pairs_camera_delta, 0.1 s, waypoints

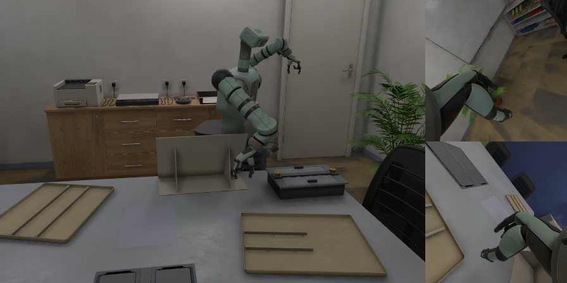R 116 132 1363, 0 95 31, -97 8 -23, 29, tips 13 10 105, 13 68 105, 6 37 62. L 529 -451 2314, 0 95 31, -95 -10 30, 34, tips 12 -7 105, 12 -72 105, 5 -37 62. Base. Camera 742, 0 -95 -31

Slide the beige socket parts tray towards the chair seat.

done
